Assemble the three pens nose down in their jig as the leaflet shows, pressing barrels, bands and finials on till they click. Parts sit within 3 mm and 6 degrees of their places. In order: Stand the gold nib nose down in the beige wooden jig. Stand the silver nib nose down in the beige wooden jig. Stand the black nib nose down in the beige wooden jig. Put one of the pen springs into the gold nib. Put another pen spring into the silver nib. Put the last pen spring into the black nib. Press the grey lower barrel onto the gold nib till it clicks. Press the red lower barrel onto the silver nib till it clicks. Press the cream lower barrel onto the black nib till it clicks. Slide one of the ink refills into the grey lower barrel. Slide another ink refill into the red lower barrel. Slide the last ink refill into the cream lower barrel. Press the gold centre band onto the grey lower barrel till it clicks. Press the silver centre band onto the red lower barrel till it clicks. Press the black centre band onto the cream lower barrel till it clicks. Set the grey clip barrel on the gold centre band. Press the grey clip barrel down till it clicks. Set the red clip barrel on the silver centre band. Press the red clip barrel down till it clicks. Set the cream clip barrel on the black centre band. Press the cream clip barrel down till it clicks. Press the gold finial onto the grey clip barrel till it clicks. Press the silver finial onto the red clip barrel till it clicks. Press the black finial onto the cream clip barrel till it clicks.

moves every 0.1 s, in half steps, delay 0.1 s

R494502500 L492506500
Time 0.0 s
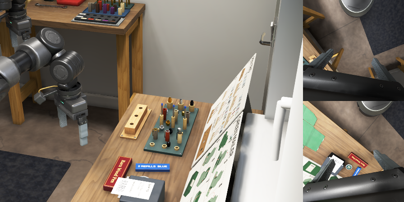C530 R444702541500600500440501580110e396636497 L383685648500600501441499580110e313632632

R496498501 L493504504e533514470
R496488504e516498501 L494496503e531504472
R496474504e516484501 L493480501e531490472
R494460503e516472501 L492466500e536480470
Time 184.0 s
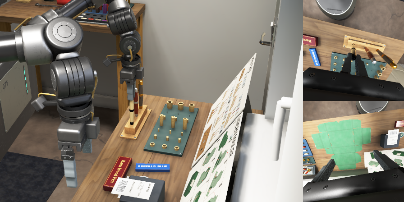C530 R462666456500600500514500599110e399601457 L482722631500600500526500597013e462633685

L500494500
L500492500
hold
hold
hold
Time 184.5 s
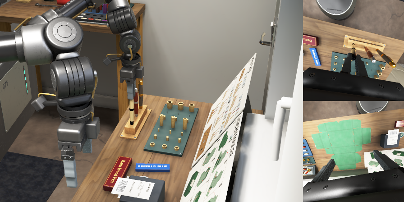C530 R462666456500600500514500599110e399601457 L482721631500600500526500597013e462632685

L497504500
L496506499499500499500
L496506499
L496504499500500500510
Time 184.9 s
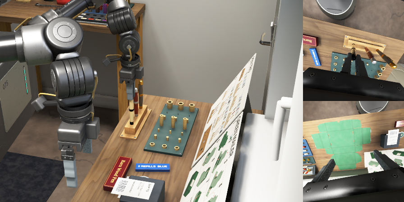C530 R462666456500600500514500599110e399601457 L482722631501600500526500597013e462633686

hold
hold
L500500500
L500496500
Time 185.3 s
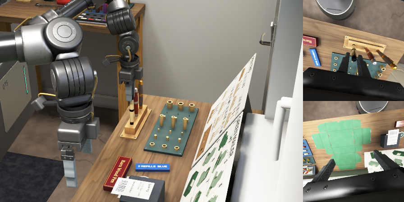C530 R462666456500600500514500599110e399601457 L481722630501600500526500597023e462633685

L500480500
L500458503500500500526e480472503
L497430508e466458511
L494410517500500500540e453448515
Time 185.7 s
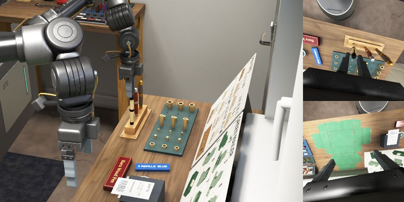C530 R462666456500600500514500599110e399601457 L481712631501600500526500597031e458628686

L491402528500500500540e439438518
L490410538499500501532e435442519
L490432535
L494452525501500501500
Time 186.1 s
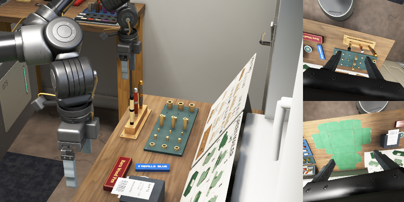C530 R462666456500600500514500599110e399601457 L480697637500600499526501597070e447618691

L496476513
hold
hold
hold
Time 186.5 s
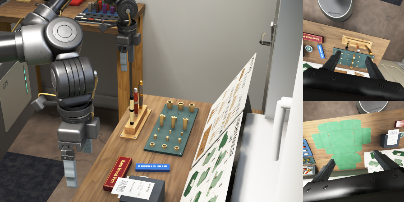C530 R462666456500600500514500599110e399601457 L479694639500600500526500597070e445616691

hold
hold
hold
hold
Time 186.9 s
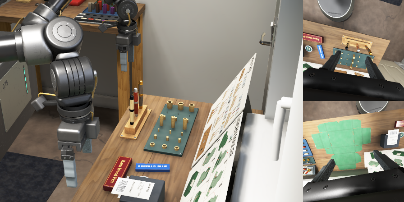C530 R462666456500600500514500599110e399601457 L479694639500600500526500597070e445616691

hold
L500500500
hold
hold
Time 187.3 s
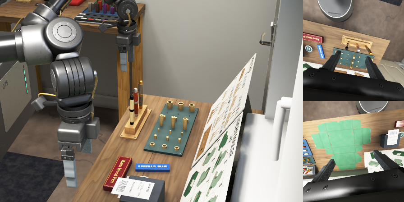C530 R462666456500600500514500599110e399601457 L479694639500600500526500597070e445616691

done
